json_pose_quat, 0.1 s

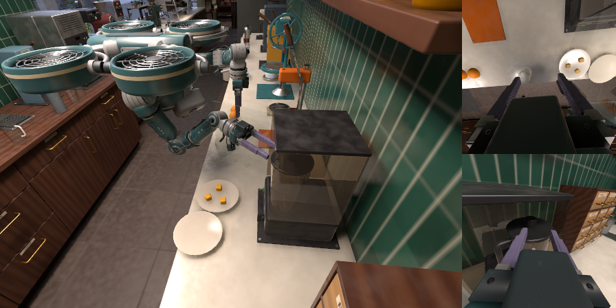R 475 -324 357, 81 -57 -13, -57 -82 0, 49. L 348 -19 340, 0 0 -100, 0 -100 0, 80. Camera 424 -892 798, -10 77 -63, 99 11 -3
{"right": {"position": [0.475, -0.324, 0.357], "rotation": [0.197, 0.717, -0.226, 0.629], "gripper": 0.049}, "left": {"position": [0.348, -0.019, 0.340], "rotation": [0.000, -1.000, 0.000, 0.000], "gripper": 0.080}}

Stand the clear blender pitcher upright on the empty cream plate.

{"right": {"position": [0.513, -0.328, 0.357], "rotation": [0.194, 0.718, -0.223, 0.630], "gripper": 0.043}, "left": {"position": [0.348, -0.020, 0.340]}}
